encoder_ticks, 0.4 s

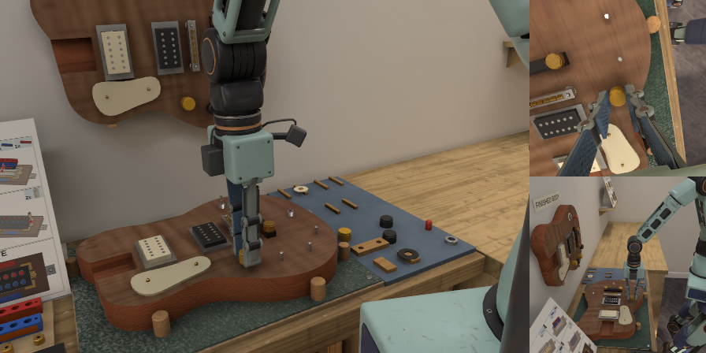R joints -64 25 -30 121 20 38 91, 350 250 85, 0 1 -100, -95 -32 -1, 24. Torso joints 392. Base. Camera -209 281 412, 93 -11 -36, -13 -99 -5
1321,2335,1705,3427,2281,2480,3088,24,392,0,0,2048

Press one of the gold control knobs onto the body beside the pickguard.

1338,2360,1723,3428,2300,2457,3071,15,392,0,0,2048
